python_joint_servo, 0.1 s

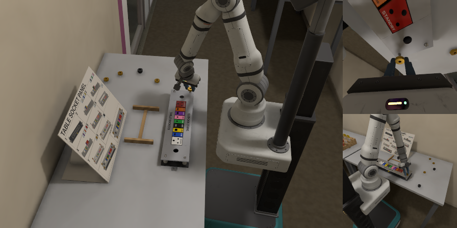R joints 14 18 143 -53 31 -39, 339 -161 79, -11 -39 -91, 96 -27 0, 25. Torso joints 480. Base. Camera 179 1176 1145, 14 -72 -68, -98 -20 1
arm.servo_j([0.236, 0.312, 2.504, -0.923, 0.537, -0.680])
arm.gripper.move(0.025)
torso.move(0.480)
base.move(0.000, 0.000, 0.000)

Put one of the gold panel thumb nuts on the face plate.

arm.servo_j([0.236, 0.327, 2.506, -0.946, 0.528, -0.653])
arm.gripper.move(0.000)
